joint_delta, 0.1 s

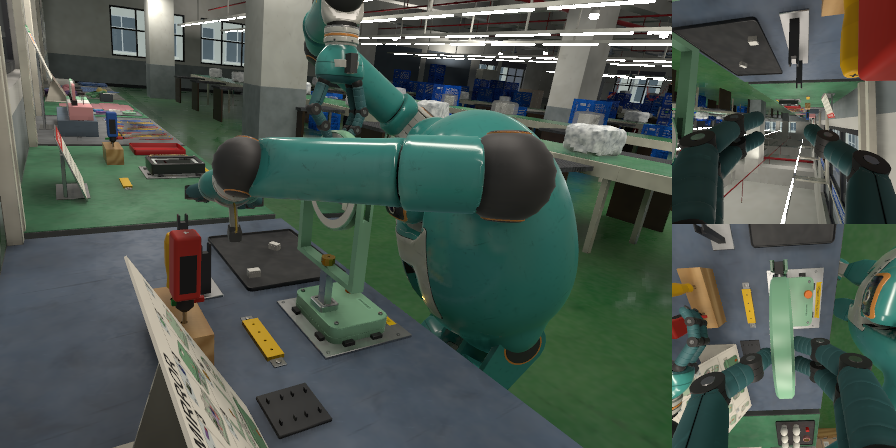R joints 140 30 -68 84 124 -97 -108, 342 108 379, -3 9 -100, -94 -34 0, 16, tips 0 -18 144, 12 15 146, -12 15 146. L joints 97 85 -79 97 -17 49 11, 534 155 265, 13 -90 -42, 99 14 2, 40, tips 0 29 145, 12 -28 147, -12 -28 147. Torso joints 437. Base. Camera 499 920 483, -20 -93 -31, -98 18 9

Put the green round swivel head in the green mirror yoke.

R494506500509498503501485t500523489i500481492m500480491 L500500500500500500500499t500500500i500500500m500500500
